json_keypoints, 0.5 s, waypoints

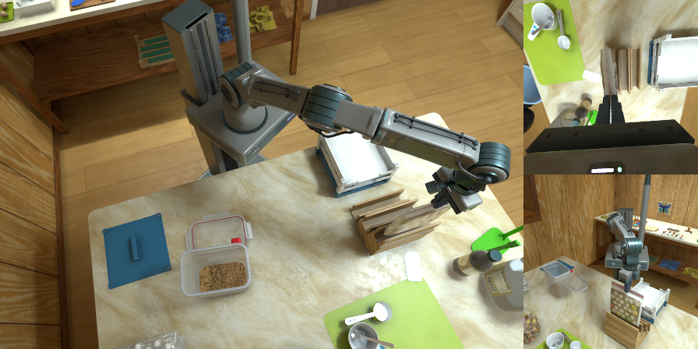R 723 59 364, 0 -2 -100, -87 50 -1, 3. Base. Camera 595 -475 1196, -30 31 -90, 75 67 -2
{"arm": {"points": [723.5, 60.8, 483.9, 732.9, 52.8, 364.0, 713.1, 64.2, 363.9]}, "base": [0.0, 0.0, 0.000]}

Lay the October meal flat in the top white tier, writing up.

{"arm": {"points": [683.3, 80.9, 522.1, 692.8, 79.2, 402.1, 672.8, 79.7, 402.2]}, "base": [-0.1, 0.0, 0.000]}
